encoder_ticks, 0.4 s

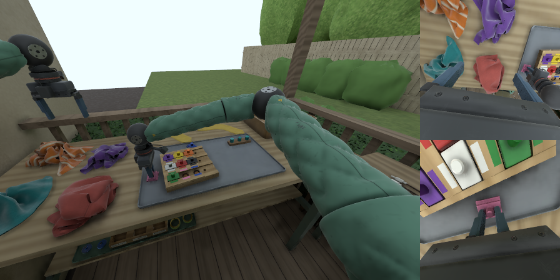R joints 99 10 -104 100 -84 76 -4, 661 184 834, 0 0 -100, -100 -5 0, 22. L joints 116 63 -98 99 104 -103 37, 739 451 1107, 0 0 -100, 0 -100 0, 110. Torso joints 531. Camera 146 -11 1315, 84 -14 -53, -16 -99 0
3176,2164,866,3190,1097,2917,1999,22,3368,2766,930,3174,3229,878,2465,110,531

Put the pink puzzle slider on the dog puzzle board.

3179,2166,868,3192,1100,2919,1998,0,3368,2766,930,3174,3229,878,2465,110,531
